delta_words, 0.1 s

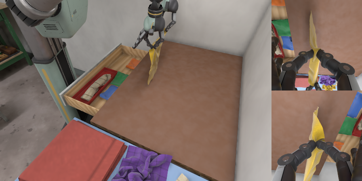R 77 388 707, 1 100 9, -99 -1 16, 0, tips 0 -10 146, 23 89 140, 0 5 147, -23 78 145. L 158 379 878, -11 97 -21, 89 0 -45, 0, tips 0 8 146, 23 -78 145, 0 -8 148, -23 -77 145. Base. Camera 1429, -1 70 71, 100 2 0

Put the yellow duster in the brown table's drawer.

R right 13 down 20 near 7 tipaway 0t500518491i500500500m500476487r500500500 L right 13 down 21 near 8 tipaway 0t500482491i500501500m500527485r500499500 B500500500
